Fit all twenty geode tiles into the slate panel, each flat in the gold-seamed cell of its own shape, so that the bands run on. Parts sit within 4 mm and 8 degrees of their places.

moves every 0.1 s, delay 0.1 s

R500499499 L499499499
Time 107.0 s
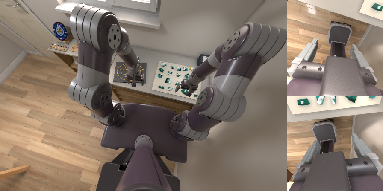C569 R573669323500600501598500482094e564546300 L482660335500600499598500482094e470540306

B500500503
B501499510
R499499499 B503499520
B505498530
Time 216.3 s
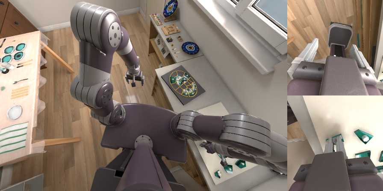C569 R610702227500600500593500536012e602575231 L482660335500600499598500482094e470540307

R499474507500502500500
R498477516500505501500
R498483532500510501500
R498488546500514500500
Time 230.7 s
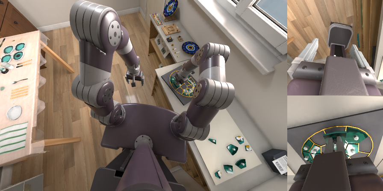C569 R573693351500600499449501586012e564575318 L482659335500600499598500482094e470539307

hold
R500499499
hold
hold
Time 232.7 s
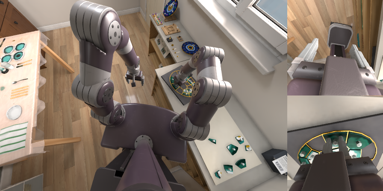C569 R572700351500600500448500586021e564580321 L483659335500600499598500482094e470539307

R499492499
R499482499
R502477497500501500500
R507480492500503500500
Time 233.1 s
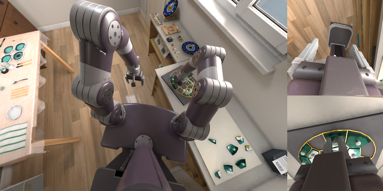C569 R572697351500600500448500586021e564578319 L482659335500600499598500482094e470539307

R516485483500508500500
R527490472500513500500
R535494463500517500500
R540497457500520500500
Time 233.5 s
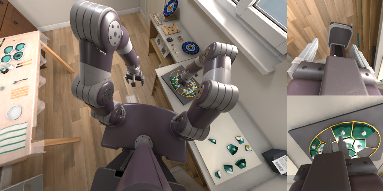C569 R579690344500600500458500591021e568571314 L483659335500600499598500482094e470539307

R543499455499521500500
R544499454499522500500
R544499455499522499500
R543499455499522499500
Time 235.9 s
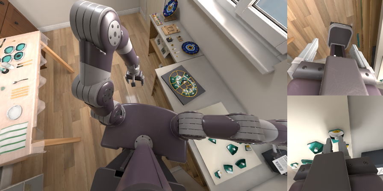C569 R682693237501600492597501523021e624597248 L482659335500600499598500482094e469539308

hold
hold
hold
hold
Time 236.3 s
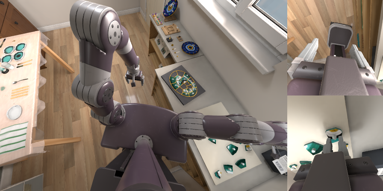C569 R684694235502600492598500521021e625600247 L482659335500600499598500482094e470539307

R499506500
R497513499500501500500
R497515499
R499511499
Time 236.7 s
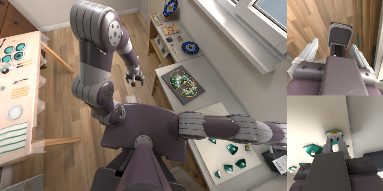C569 R683698235501600492598500520021e625602247 L482659335500600499598500482094e470539307

R499505500
hold
hold
R499499500
R499499500500500499479
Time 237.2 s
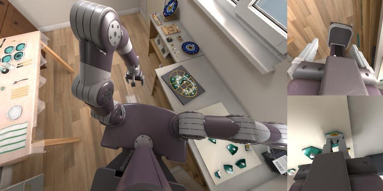C569 R683701235502600491598500520021e625605247 L482659335500600499598500482094e470539307

hold
hold
hold
R499497500
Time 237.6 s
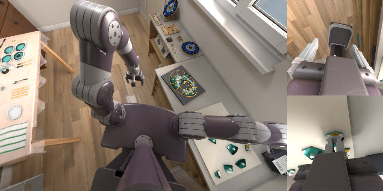C569 R683701235502600491598500520012e625604247 L482659335500600499598500482094e470539307

R499487500
R498477501
R494473505500501500500
R488476512500504501500
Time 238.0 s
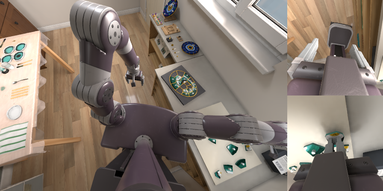C569 R683695236503600491598499520012e624600247 L482659335500600499598500482094e469539307

R479482524500508501500
R471488534500511501500
R464493543500513501500
R461497547500515501500
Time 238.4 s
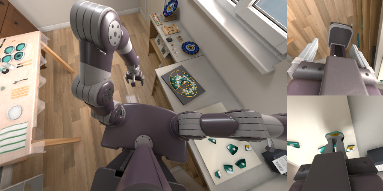C569 R674688247501600491600499508012e621587252 L482659335499600499598500482094e470539308

R459499548500516500500
R459499548500516500500
R459499548501515501500
R459499548501515501500
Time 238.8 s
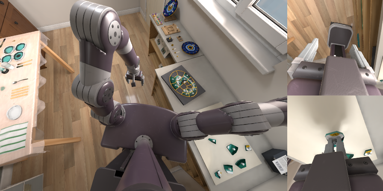C569 R658688267500600490599499486012e615578264 L482659335499600499598500482094e470539307

R459500548501515501500
R459500548500516501500e480495530 Le500500501
R459499548500516501500
R459499549501516500500
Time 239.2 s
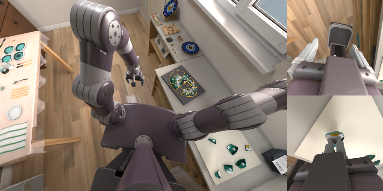C569 R641688287498600491594499465012e608574277 L482659335500600499598500482094e470539307

R459499549501515500500
R459500548501515501500
R460499548501516501500
R460500548501516500500
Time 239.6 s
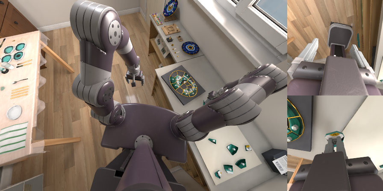C569 R625688308496600492584499445012e599572290 L482659335499600499598500482094e470539307

R460500548500515500500
R459500549501515501500
R459499549501516501500
R460499548501516500500
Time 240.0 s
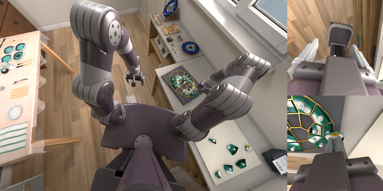C569 R609689328494600493570499428012e589573302 L482659335499600499598500482094e470539307

R462502545501514500500
R467504541501513500500
R475507530501510501500
R484509520501506501500
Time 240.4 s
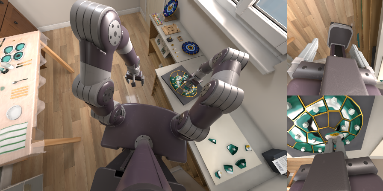C569 R595690346494600494554499416012e580576312 L482659335500600499598500482094e470539307

R492511509
R497511503
hold
R500502499
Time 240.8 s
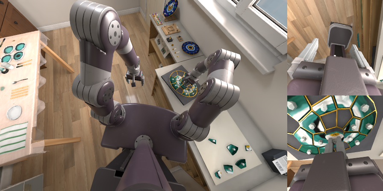C569 R592694349492600495551500414012e578580316 L482659335500600499598500482094e470539307

hold
hold
R499502500500501500500
R499506501
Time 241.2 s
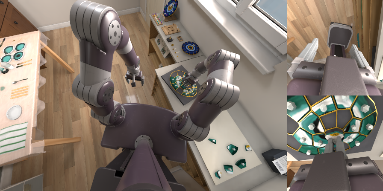C569 R592695349493600495551500414012e578581316 L482659335500600499598500482094e470539307

R500508500
R500507500
R500505499
R499503499
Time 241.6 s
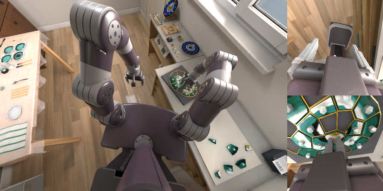C569 R592698350492600495551500414012e579584317 L482659335500600499598500482094e470539307

R499502499
hold
hold
R500499500500500500510
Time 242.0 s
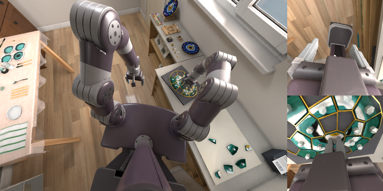C569 R592699350492600495551500414012e579585317 L482659335500600499598500482094e470539307

R500499500500500500509
R499499499
hold
R499493499
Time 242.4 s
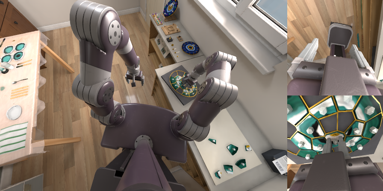C569 R592699350492600495551500414021e579585317 L482659335500600499598500482094e470539307

R500483499
R501478496
R503481489500499499500
R507487477500496499500
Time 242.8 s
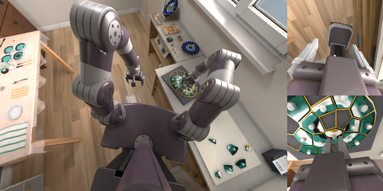C569 R592693349493600496551500414021e578580315 L482659335500600499598500482094e470539307

R512492462500494499500
R516495450501493499500
R519497443501492499500
R520498440502491498500
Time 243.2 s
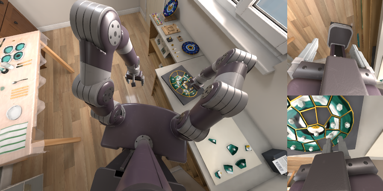C569 R598690332495600496558500419021e581573308 L482659335500600499598500482094e470539307

R521499440503491496500
R520499440503491495500
R520499439501491497500
R519499439500491499500
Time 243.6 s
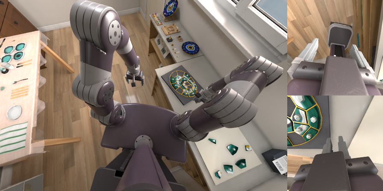C569 R605690311499600500567501426021e588568294 L482659335500600499598500482094e470539307

R519499439499491499500
R519499438499491499500
R520499438499491500500
R520499439500491500500
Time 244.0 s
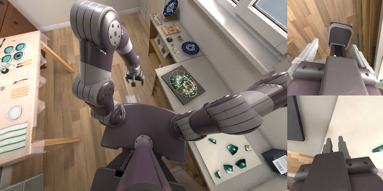C569 R615690282500600501577500436021e596566277 L482659335500600499598500482094e470539307

R520499439500491500500
R520499439499491499500
R520499438499491499500
R519501440499491499500
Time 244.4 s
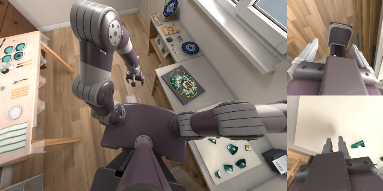C569 R623690257500600501585501447021e602566259 L482659335500600499598500482094e470539308

R518505444499492500500
R515510455498493500500
R510514469498495499500
R505512483
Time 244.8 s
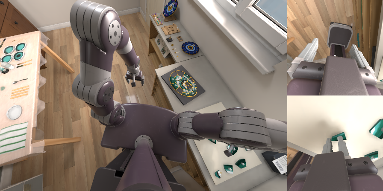C569 R630693237500600501590501456021e604570243 L482659335500600499598500482094e470539308

R502506493
hold
R500499500500500500500
R499499500
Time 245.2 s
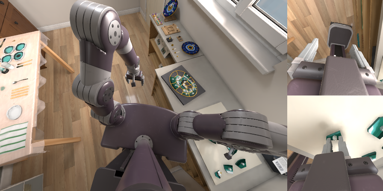C569 R631695234500600500591499458021e606573240 L482659335500600499598500482094e470539308

hold
hold
hold
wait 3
R498506501
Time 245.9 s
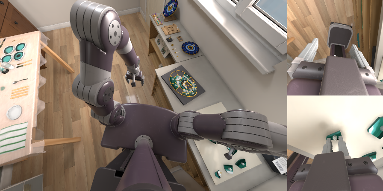C569 R631695234500600500591500458021e606573240 L482659335500600499598500482094e470539308

R498513501
R498514500
R499510499
R499505500
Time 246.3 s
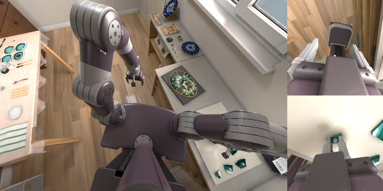C569 R630700234500600500591500458021e607577240 L482659335500600499598500482094e470539308

hold
hold
hold
R499499500500500500479
hold
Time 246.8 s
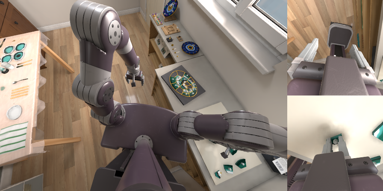C569 R630701234500600500591500458021e608578240 L482659335500600499598500482094e470539308

hold
hold
R499493500
R500482500
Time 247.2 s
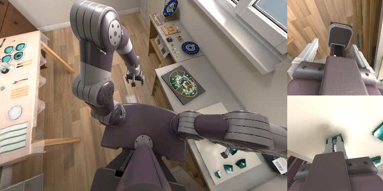C569 R630701234500600500591500458012e608578240 L482659335500600499598500482094e470539308

R499475503500497500500
R498474510500494500500
R496479523500487500500
R494485539500479500500
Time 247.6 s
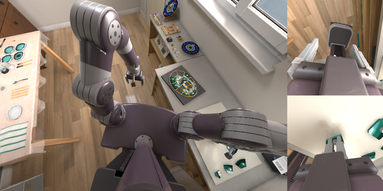C569 R630693236501600500592499461012e605571242 L482659335500600499598500482094e470539308

R492492551500472500500
R491497558501468501500
R491499562501467501500e494500542 Le500500501
R491499563501466500500
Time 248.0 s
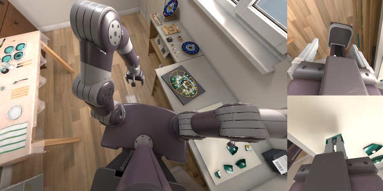C569 R627689255500600499600500497012e603566256 L482659335500600499598500482094e470539307

R491499563501465500500
R490500563501465500500
R491500563502466501500
R491500563502466501500
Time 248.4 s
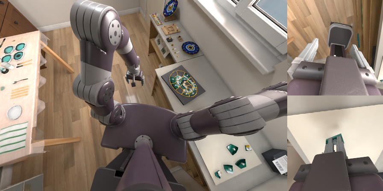C569 R624689281501600498589500545012e600567274 L482659335500600499598500482094e470539307

R491500563502465500500
R491500563501465500500
R491500563501466500500
R491500563501466501500
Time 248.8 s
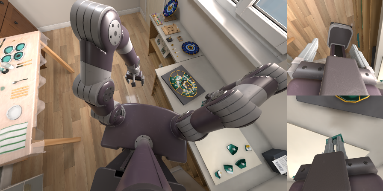C569 R621689307501600499557501582012e595569290 L482659335500600499598500482094e470539307

R491500563501465501500
R491499563501465501500
R491499563502465500500
R491500563502466500500
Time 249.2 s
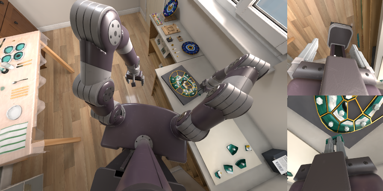C569 R618689334500600498511502599012e591575304 L482659335500600499598500482094e470539307

R491501561501467500500
R492503557501469501500
R493506547501475501500
R495508532502482500500
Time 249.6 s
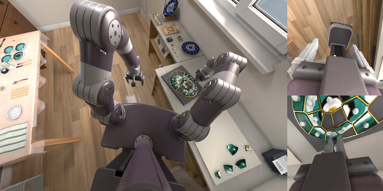C569 R614689359500600499465501594012e587585316 L482659335500600499598500482094e470539307

R497510517502490500500
R499511506501496500500
R500510501
hold
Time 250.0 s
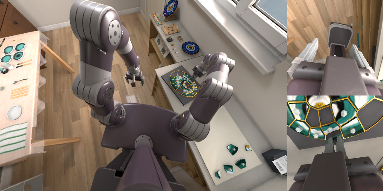C569 R613694368500600499449500586012e586594320 L482659335500600499598500482094e470539307

hold
hold
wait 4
R499499498
hold
